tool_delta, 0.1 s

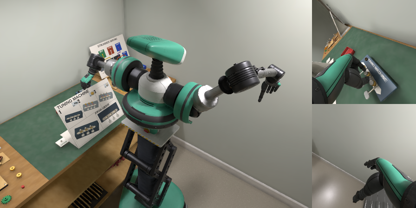R 621 674 956, 0 100 0, 60 0 80, 96, tips 15 -12 123, 21 106 124, 4 106 125, -13 107 122, -28 104 102. L -523 1034 1470, 0 100 -1, 76 1 65, 8, tips 15 -31 124, 15 -64 125, 7 -43 69, -10 -40 63, -21 -40 56. Base. Camera 1092, 3 62 78, 100 -5 0

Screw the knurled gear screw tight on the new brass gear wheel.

R500500500 L499500501501499499499t500501500i499500500m499500502r500500502l500500501 B500500500
